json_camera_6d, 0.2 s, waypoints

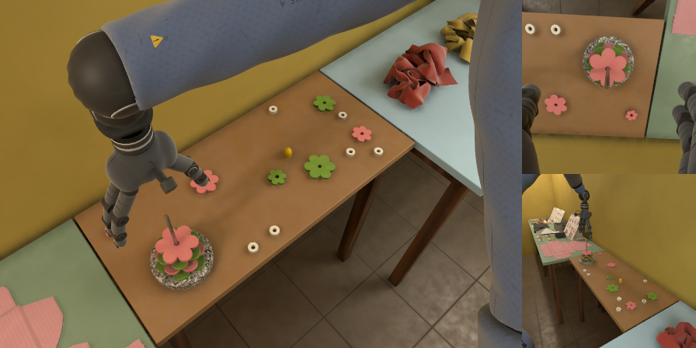R -182 54 751, 1 58 82, -78 52 -36, 152, tips 0 -91 177, 15 89 178, -15 90 179. Base. Camera 893, 0 -58 -82
{"arm": {"position": [-0.182, 0.054, 0.751], "rotation": [0.628, 0.631, -0.455, -0.778, 0.517, -0.358], "gripper": 0.152, "thumb": [0.000, -0.091, 0.177], "index": [0.015, 0.089, 0.178], "middle": [-0.015, 0.090, 0.179]}, "base": [0.000, 0.000, 0.000]}

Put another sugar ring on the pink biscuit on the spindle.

{"arm": {"position": [-0.182, 0.053, 0.751], "rotation": [0.628, 0.631, -0.455, -0.778, 0.517, -0.358], "gripper": 0.152, "thumb": [0.000, -0.089, 0.176], "index": [0.015, 0.088, 0.178], "middle": [-0.015, 0.088, 0.178]}, "base": [0.000, 0.000, 0.000]}
